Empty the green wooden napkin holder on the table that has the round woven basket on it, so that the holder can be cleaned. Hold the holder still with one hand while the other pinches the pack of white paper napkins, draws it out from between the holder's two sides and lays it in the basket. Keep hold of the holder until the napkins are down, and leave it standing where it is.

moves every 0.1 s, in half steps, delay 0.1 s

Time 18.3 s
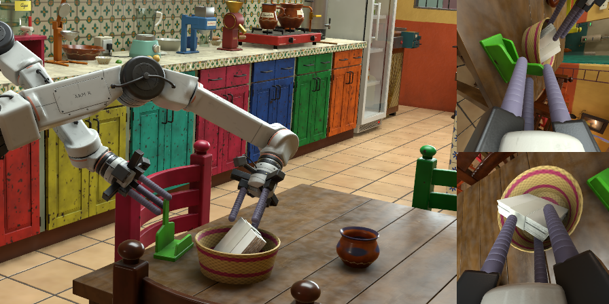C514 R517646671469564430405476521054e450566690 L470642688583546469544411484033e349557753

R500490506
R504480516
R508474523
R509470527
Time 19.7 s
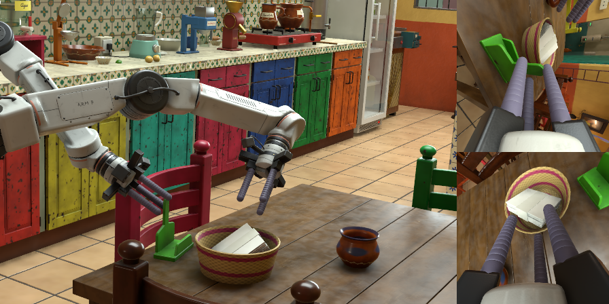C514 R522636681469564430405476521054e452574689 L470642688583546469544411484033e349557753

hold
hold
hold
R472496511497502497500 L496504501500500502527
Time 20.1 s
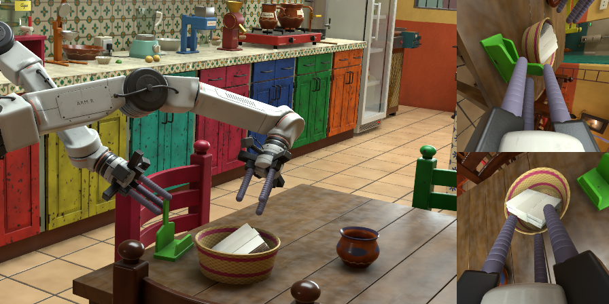C514 R521636681469564430405476521054e452573689 L470642688583546469544411484033e349557753

R445492526494504493500 L494502501
R425486539493506489500 L481496505
R416488544491508490500 L467484510
R410488545491508490500e440464550 L455470517
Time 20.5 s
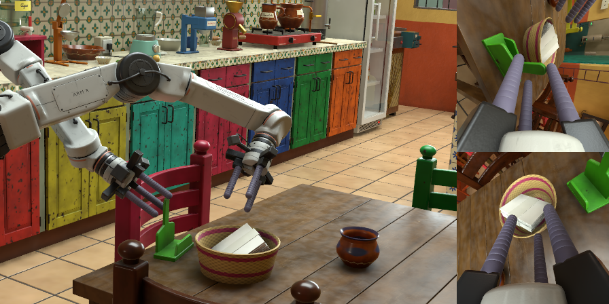C514 R510635688470562428405483525054e441560698 L468642689583547469544412484060e347554754

R410488545491508488500 L446464522500500500522
R408488546490508486500 L437456530
R410492543491510488500 L431450536500500500517
R409500533491508490500 L429444538
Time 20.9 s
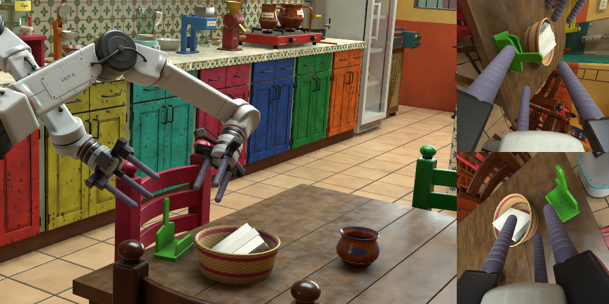C514 R490633698472560425405494531054e426551708 L456633695583547469544412484087e335544762

R414510517492506492500 L430444540500500500511
R435520489 L430444542
R464526470500502500500 L432444542500500500511
R485516475 L439448538
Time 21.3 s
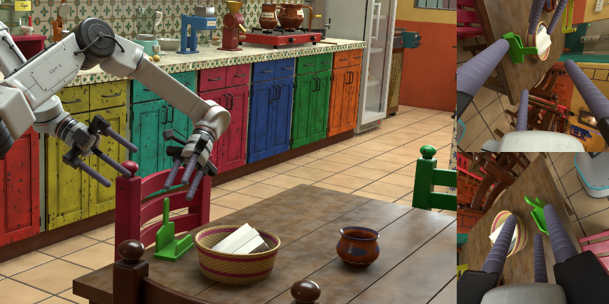C514 R475637699472557423406500535054e417547712 L440621705583547470544412484110e318534769

R496504491 L447454534
L466472521
hold
hold
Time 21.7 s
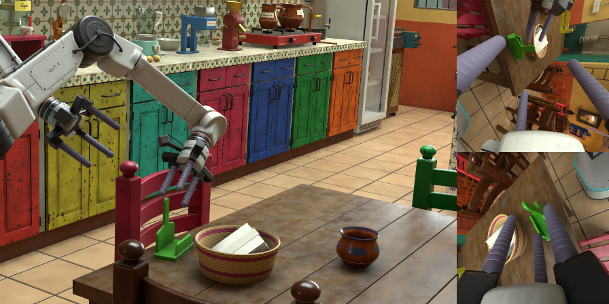C514 R474638697471558423406500535054e417547712 L431613710583547470544412484116e307529771

hold
hold
hold
L496496501
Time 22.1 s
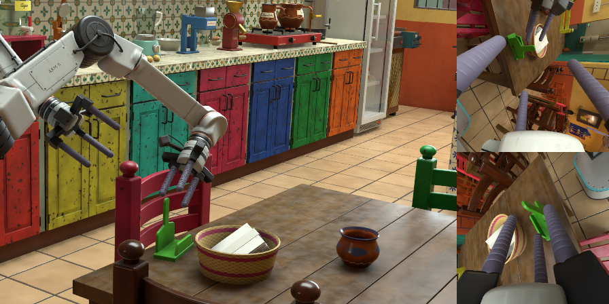C514 R474638697471558423406500535054e417547712 L431614710583547470544412484116e308530771

R498498500 L496496501
hold
hold
hold
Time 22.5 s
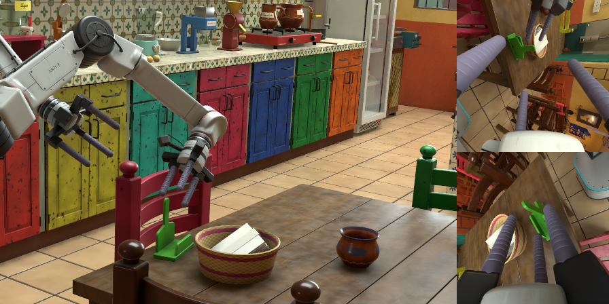C514 R474638697471558423406500535054e417547712 L431613710583547470544412484116e307529771

R491510482500498500500
R485522465500496500500
R484526463500496500500e492504508
R486522468500496498500
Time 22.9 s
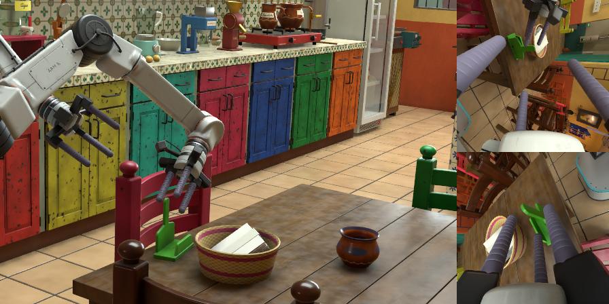C514 R472643691473558423406500533054e415546712 L431613710583547470544412484116e307529771

R487518474500496498500
R491512482500496500500
R495506489
hold
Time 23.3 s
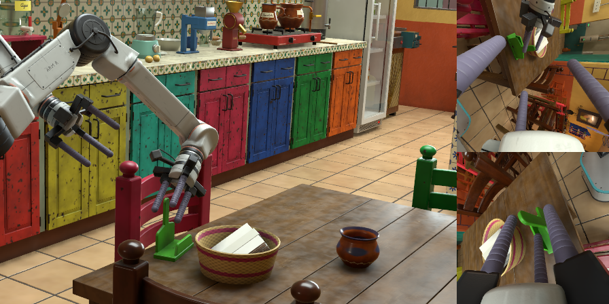C514 R471646687475557422405500531054e414546713 L431613710583547470544412484116e307529771

R496498499
R496496499500500500460
R498496499500500500460
R498498499500500500460
R498498500500500500463
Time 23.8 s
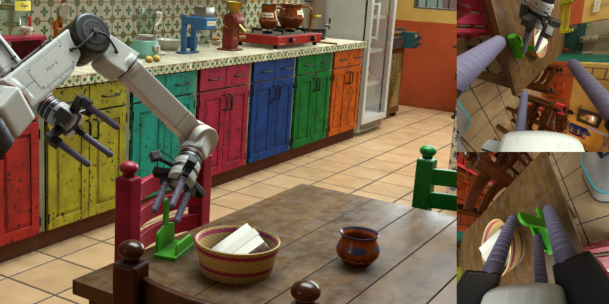C514 R471646687475557422405500531033e414546713 L431613710583547470544412484116e307529771

hold
R498498499
hold
hold
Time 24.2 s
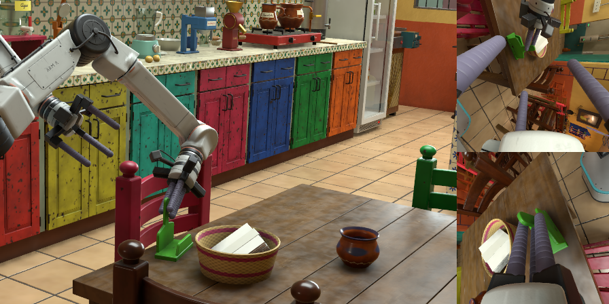C514 R471646687475557422405500531014e414546713 L431613710583547470544412484116e307529771

R498496499
R498486499
R498474499
R496462499
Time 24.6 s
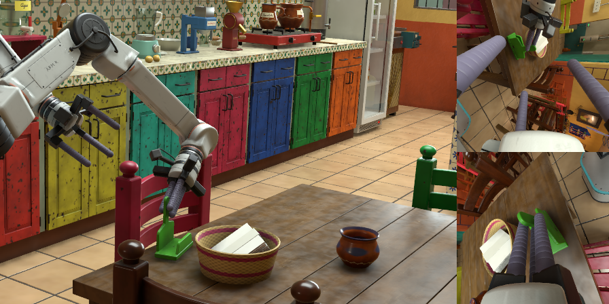C514 R471644687475557422405500531014e414545712 L431614710583547470544412484116e307529771

R496456501
R498470500
hold
hold
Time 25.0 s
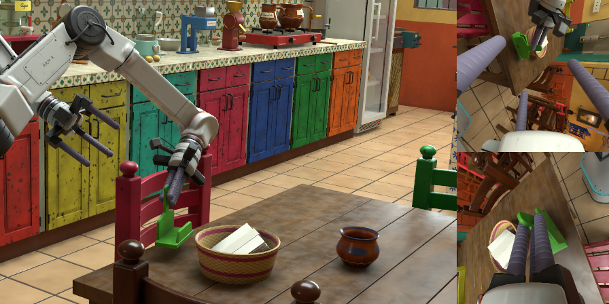C514 R471638687475557422405500531014e412542711 L431613710583547470544412484116e307529771

hold
hold
hold
R496468499 L496498499
R498438499
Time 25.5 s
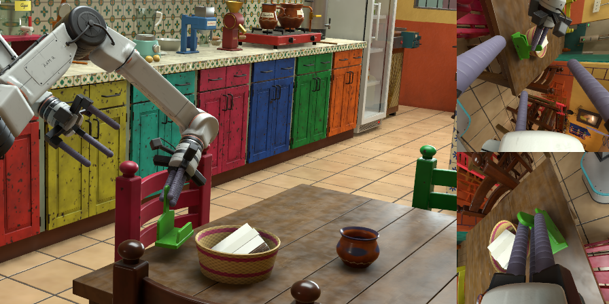C514 R471638687475557422405500531014e411540711 L431614710583547470544412484116e307529771

R503416497
R513408493
R535418483500498498500
R556438476500490498500
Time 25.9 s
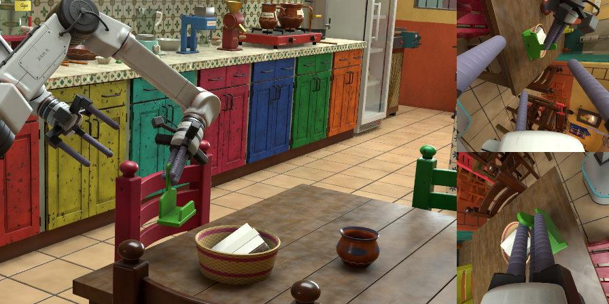C514 R473620686475558422405500530014e409532706 L431613710583547470544412484116e307529771

R560462475498478500500
R556478476498468500500
R562488474500464498500
R573492469500462498500
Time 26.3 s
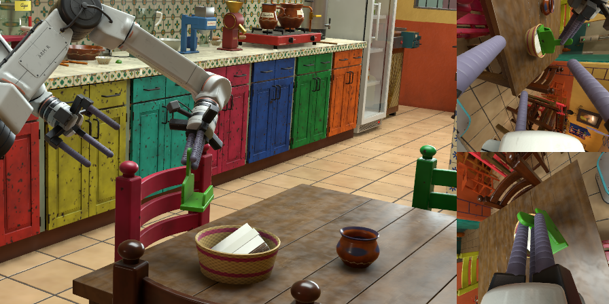C514 R487613681489557419401500513014e411530701 L431614710583547469544412484116e307529771

R584498465500462500500
R592500465500462500500
R594500464500462500500
R594498464500460498500
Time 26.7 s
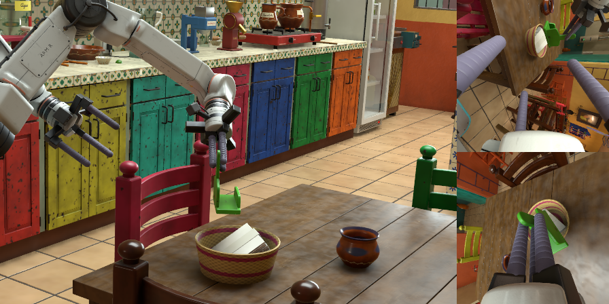C514 R506612673511558419401500486014e418528695 L431614710583547470544412484116e307529771

R592496465500460498500
R591496467500462498500
R593498467500462498500
R595498466500460500500
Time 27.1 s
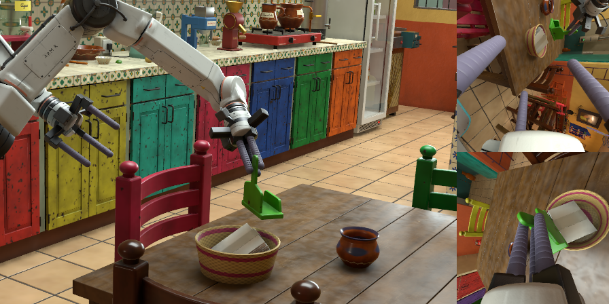C514 R527612665534557425409500459014e424527688 L431613710583547470544412484116e307529771

R593498469500460500500
R593498469501460498500
R591498469501462498500
R589496469500462500500
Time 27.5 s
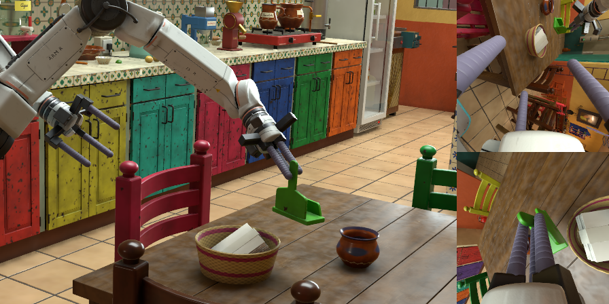C514 R549612658553557438424500435014e432526677 L431614710583547470544412484116e307529771

R588498472500460500500
R582500473500460498500
R569504479500462498500e533512444
R556508486501464498500
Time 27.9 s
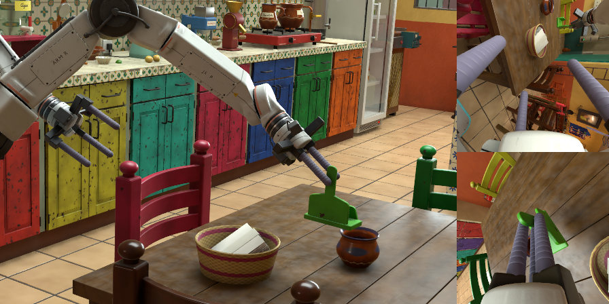C514 R568613651568557455445499416014e440528665 L431614710583547470544412484116e307530771

R552524485502470500500
R551542483500478500500
R544568485500488498500
R531588490
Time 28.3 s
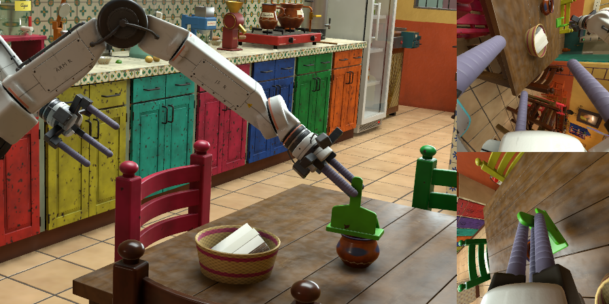C514 R580620648576557468462500408014e448536659 L431613710583547470544412484116e307530771

R514588497
R502574501
R494558501
R494544500
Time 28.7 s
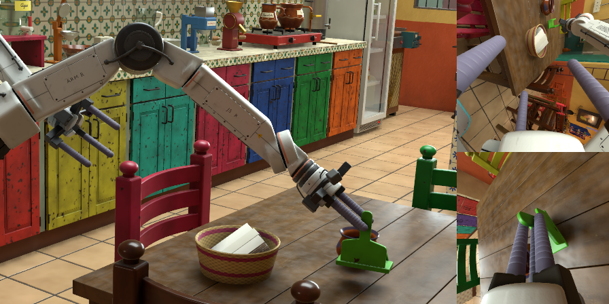C514 R584639647576557469462500407014e453548669 L431614710583547470544412484116e307529771

R496532499
R496522501e510520498
R496510501e508512492
R496500499e505506495
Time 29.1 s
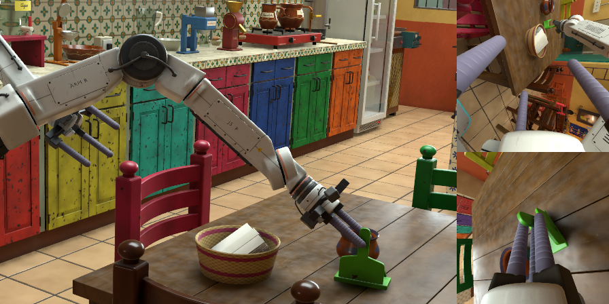C514 R584646647576557469463500407014e454552671 L431614710583547470544412484116e307530771

Re503506497
hold
R496500499500500500540
hold
